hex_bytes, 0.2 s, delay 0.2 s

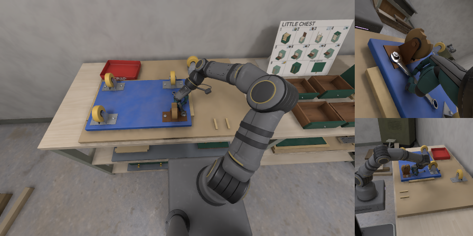R 10 541 418, -10 99 -5, -88 -11 -46, 4, tips 15 26 90, 15 48 91, 6 38 52. Base. Camera 591, 0 84 54, 100 0 0

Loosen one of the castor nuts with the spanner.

806802801800800800FFF800800800800800800800800800800800800
